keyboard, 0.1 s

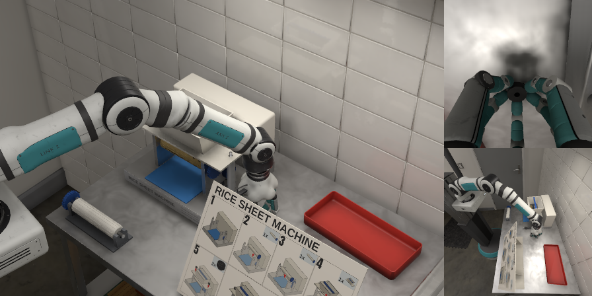R 61 1419 1407, 1 100 7, 26 -7 96, 28, tips 0 -24 148, 21 1 145, 13 16 147, -14 16 147, -22 -9 148. Base. Camera 1438, -2 65 76, 100 3 0

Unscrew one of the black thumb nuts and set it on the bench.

> z8 thumb 0 -4 -1 index 4 -2 0 middle 2 4 -1 ring -2 4 -1 little -5 -2 -1
